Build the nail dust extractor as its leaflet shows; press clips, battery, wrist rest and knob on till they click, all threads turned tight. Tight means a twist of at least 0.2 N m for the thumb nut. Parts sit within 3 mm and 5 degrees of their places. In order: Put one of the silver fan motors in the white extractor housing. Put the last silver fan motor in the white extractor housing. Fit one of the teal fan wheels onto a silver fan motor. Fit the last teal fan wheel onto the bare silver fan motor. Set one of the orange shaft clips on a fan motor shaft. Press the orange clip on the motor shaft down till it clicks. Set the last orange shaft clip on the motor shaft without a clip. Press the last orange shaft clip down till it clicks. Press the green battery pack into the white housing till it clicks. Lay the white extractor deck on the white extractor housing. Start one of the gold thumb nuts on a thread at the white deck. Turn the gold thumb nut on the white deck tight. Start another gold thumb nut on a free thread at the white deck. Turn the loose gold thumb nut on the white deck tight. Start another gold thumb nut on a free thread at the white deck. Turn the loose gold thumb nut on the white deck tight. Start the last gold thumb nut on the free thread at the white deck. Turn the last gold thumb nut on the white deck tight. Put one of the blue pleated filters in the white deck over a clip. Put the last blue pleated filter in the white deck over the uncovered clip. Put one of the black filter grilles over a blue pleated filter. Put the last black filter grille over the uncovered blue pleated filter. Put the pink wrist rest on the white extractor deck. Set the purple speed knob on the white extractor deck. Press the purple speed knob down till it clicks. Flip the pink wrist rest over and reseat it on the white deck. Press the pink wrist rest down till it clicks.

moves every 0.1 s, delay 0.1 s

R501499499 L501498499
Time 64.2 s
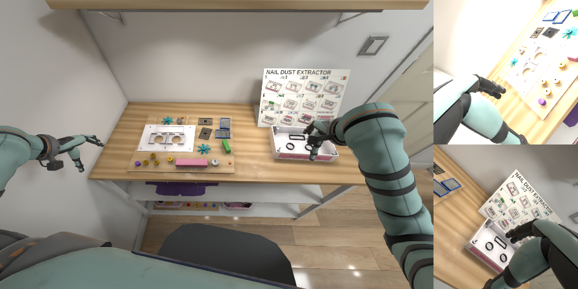C553 R569598322500600500518500598081t513490603i518589604m503590605e604601257 L396611320500600500482500402081t513510603i518411604m503411605e376588229 E510551

R498497504500497500500t500506501i500494501m500494500 L499499491
R493493513500492500500t500511501i500489501m500488500 L497500480
R488489521500487500500t500511501i500488501m500488500 L497503467
R485487527500484500500t500512500i500489500m500488500 L497508457e520506454
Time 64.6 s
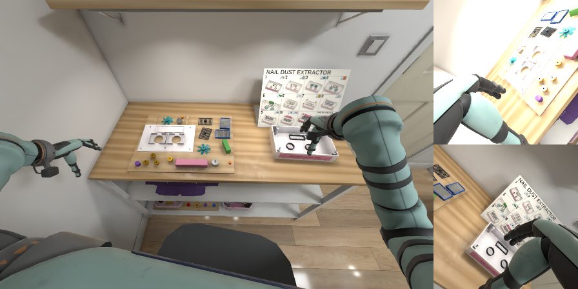C553 R567597326501600499510501600071t513497605i518580606m503582605e603600259 L395612315500600500482500402081t513510603i518411604m503411605e377588225 E510551

R483486530501482501500t500511500i500489500m500488500 L498516453e529510450
R483486532501481501500t500507500i500496500m500498500 L501524453e537511451
R483486532501481500500t502527496i500483498m500490499 L505532457e543513456
R484485532501481500500t500503500i500498500m500497500 L509537464e546514464
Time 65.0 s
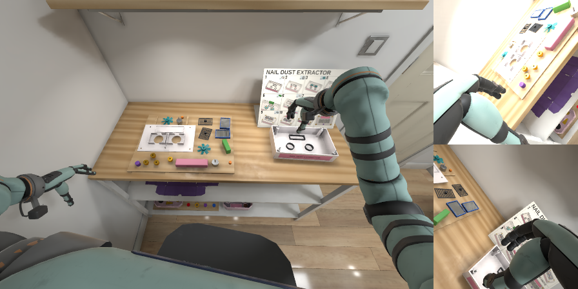C553 R560592341500600499482501598049t513509605i518570606m503572605e597596271 L395621295500600501483501402081t513510603i518411604m503411605e390592204 E510551

R486487528501483501500t501518497i500487498m500491499 L511542470e547515473
R488490522501487501500t499490501i500505500m500501500 L512544474e546514480
R493494513501492500500 L514546478e544513486
R497496505 L515547482e532506490
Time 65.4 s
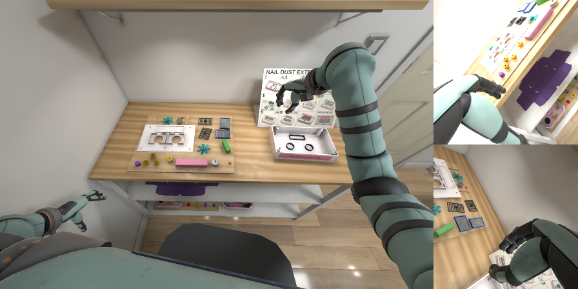C553 R553587352500600499460501592032t513519604i518562605m503566605e590590281 L399640282500600500483500402081t513510603i518411604m503411605e411598191 E510551

R500497500t500495500 L516548483e515496490
L515548484e502491491
L514548484e500495495
L514548484e499498498
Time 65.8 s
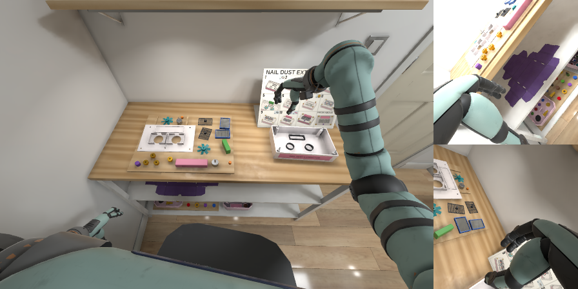C553 R553587352500600500459500591044t513511604i518567605m503568605e589589282 L406663275500600500483500402081t513510603i518411604m503411605e419599187 E510551

L515548484e502503502
L515547484e499505505
L515547485e495506508
L515547485
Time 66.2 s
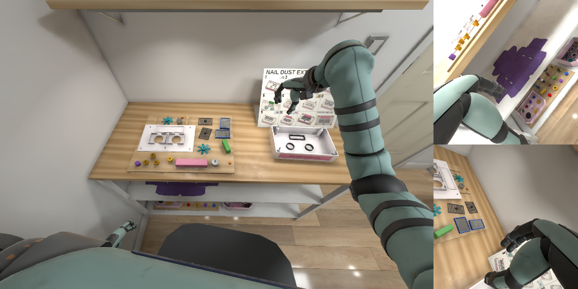C553 R553587352500600500459500591044t513511604i518567605m503568605e589589282 L412685268500600500482500402081t513510603i518411604m503411605e419599187 E510551

L514546485
L514544486
L512538488
L509530490
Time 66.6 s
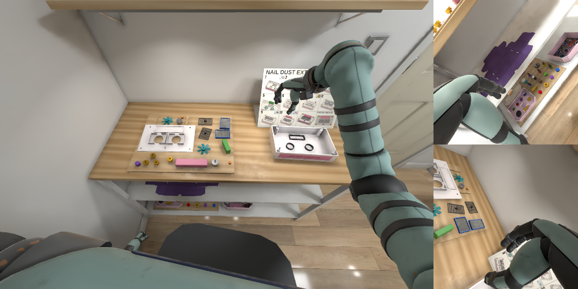C553 R553587352500600500459500591044t513511604i518567605m503568605e589589282 L419705262500600500482500402081t513510603i518411604m503411605e415604194 E510551

L504518493
L500506496
L500500499500500500500
hold
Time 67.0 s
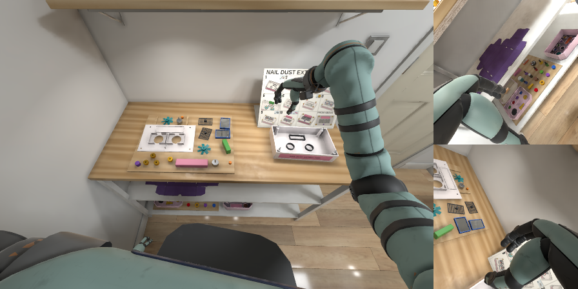C553 R553587352500600500459500591044t513511604i518567605m503568605e589589282 L420712260500600500482500402081t513510603i518411604m503411605e405605203 E510551

hold
hold
hold
R500498499 L501497499
hold
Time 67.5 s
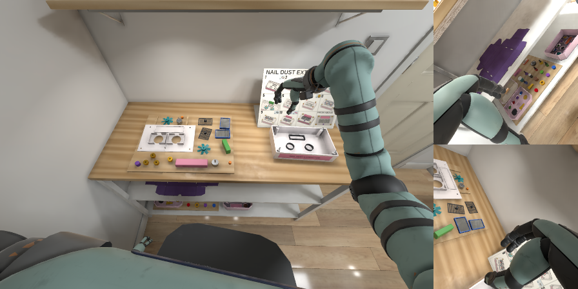C553 R553587352500600500459500591044t513511604i518567605m503568605e589589282 L420712260500600500482500402081t513510603i518411604m503411605e405605203 E510551

R501498499
hold
hold
B501501501
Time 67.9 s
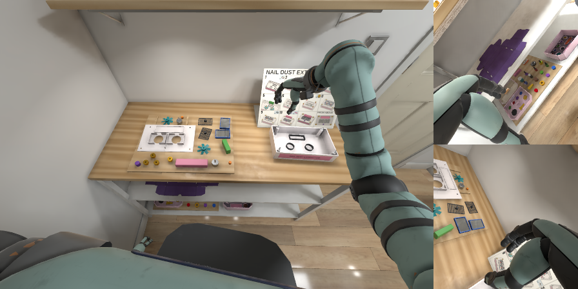C553 R553587352500600500459500591044t513511604i518567605m503568605e589589282 L421712260500600500482500402081t513510603i518411604m503411605e405605202 E510551

B505506510
B512516526
B520527542
B526535554
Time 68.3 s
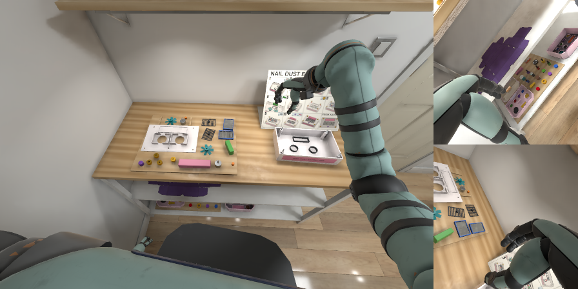C553 R553586353499600501459499591044t513511604i518567605m503568605e587589284 L419711261499600501482501402081t513510603i518411604m503411605e403605204 E510551

B530540562
B532543566
B531542565
B527538559
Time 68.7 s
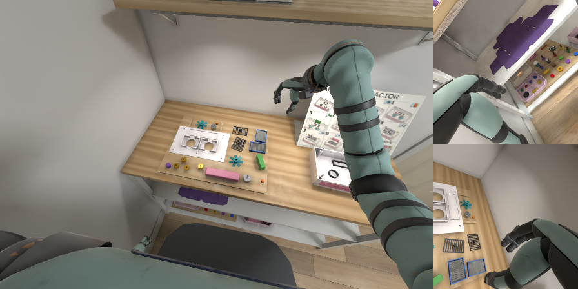C553 R553587352500600500459500591044t513511604i518567605m503568605e589589281 L420712259500600500482500402081t513510603i518411604m503411605e405605201 E510551

B522531548
B516522534
B509512518
hold
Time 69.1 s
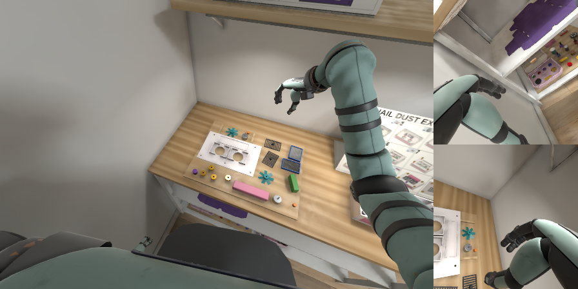C553 R554586351500600500459500591044t513511604i518567605m503568605e591589280 L422712259500600500482500402081t513510603i518411604m503411605e407605201 E510551

hold
hold
hold
hold
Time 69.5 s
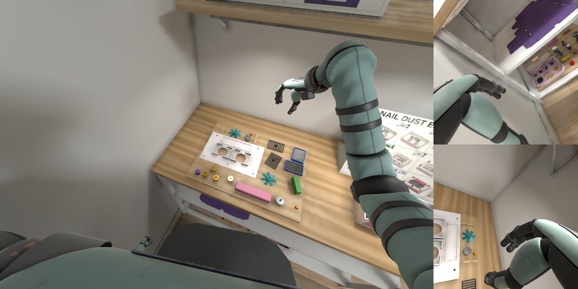C553 R553586352500600500459500591044t513511604i518567605m503568605e589589282 L420712260500600500482500402081t513510603i518411604m503411605e405605203 E510551

hold
hold
hold
hold
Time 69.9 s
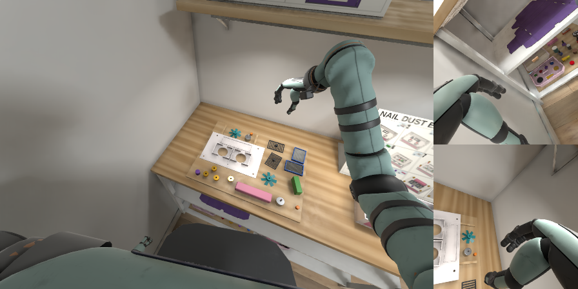C553 R553587352500600500459500591044t513511604i518567605m503568605e590589282 L421712260500600500482500402081t513510603i518411604m503411605e406605202 E510551

L501499499
R500503499e509499500 L500502499e502504499
R500509500e517499499 L500508499e503510498
R500515500e520504500 L500515499e503516499
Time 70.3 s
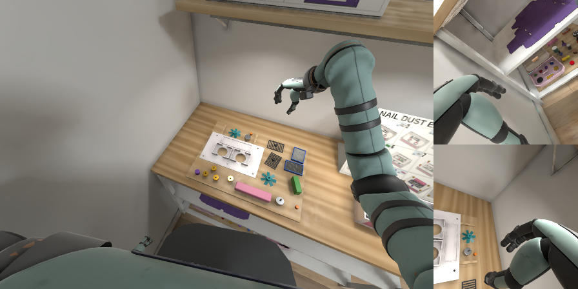C553 R553587352500600500459500591044t513511604i518567605m503568605e591588282 L420712260500600500482500402081t513510603i518411604m503411605e406605202 E510551

R501520500e519508501 L500519500e501520502
R501525500e518511500 L500524499e499522505
R501525500e516512500 L500525499e499522507
R500521500e513512501 L500521499499500500500e500520504
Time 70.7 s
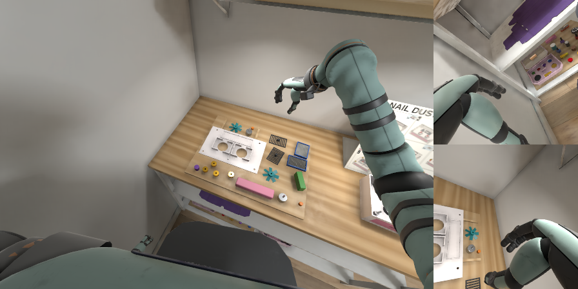C554 R553588350500600500459500591044t513511604i518567605m503568605e598583279 L420712257500600500483500402081t513510603i518411604m503411605e405604201 E510551

R500518499499500501500e511511503 L500518499e501518502
R500517499e510511503 L500517499e501518501
R500517499500500500500e510512503 L500517499e500518502
R500518499e510513503 L500518500e500518503
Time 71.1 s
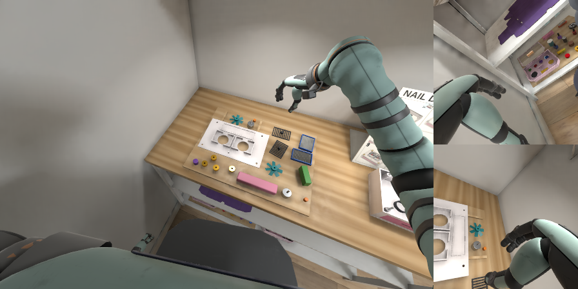C556 R552588347500600499459501591044t513511604i518567605m503568605e603579276 L419712253500600499483499402081t513510603i518411604m503411605e405603199 E510551

R500519499e510513503 L500519500e500519503
R500518499e510513504 L500519499e501519502
R501518499e510512504 L500519499e501519503
R501518499e510511504 L500519500e501518504
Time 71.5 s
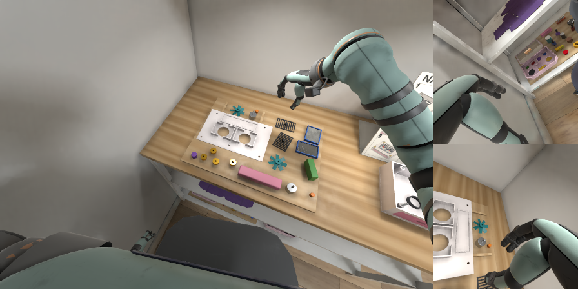C558 R551587342500600499459501591044t513511604i518567605m503568605e606574273 L418711248500600499483499402081t513510603i518411604m503411605e404601196 E510551

R500516499e510510504 L500517500e501518503
R500516498e510509504 L500517500e501518502
R500515498e511507505 L500517500e501517502
R500511499e511504506 L500513501501500500500e501515499
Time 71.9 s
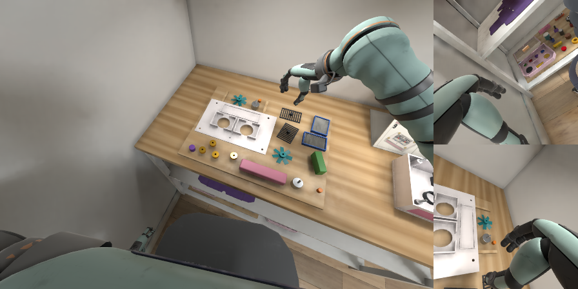C560 R550585337500600499459501591044t513511604i518567605m503568605e610568270 L418709243500600499483499401081t513510603i518411604m503411605e404599192 E510551

R500505498e509497504 L500507501e502510498
R500499498501500500500e506492500
L500499500
R499499498
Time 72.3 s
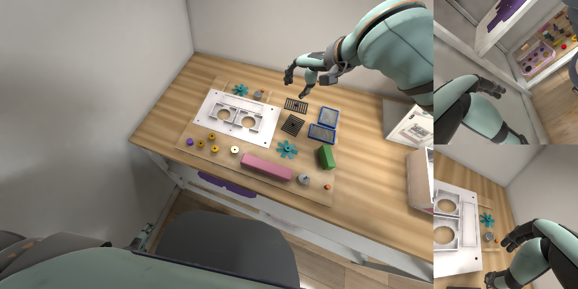C562 R549580333500600500459500591044t513511604i518567605m503568605e613560267 L417705240500600500483500401081t513510603i518411604m503411605e404595187 E510551

L500500499
hold
E495498
E475489
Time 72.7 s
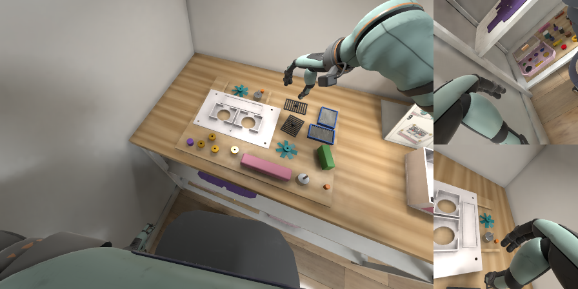C562 R549580333500600500459500591044t513511604i518567605m503568605e613560268 L417706240500600500483500401081t513510603i518411604m503411605e404596188 E510551

E444475
E410461
E385450
E375446
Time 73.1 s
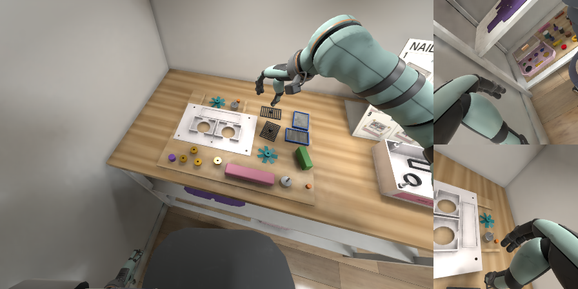C557 R528582340500600500442500582044t513511604i518567605m503568605e604562288 L416707223500600500502500400081t513510603i518411604m503411605e414598169 E499547

E381448
E403458
E437473
hold
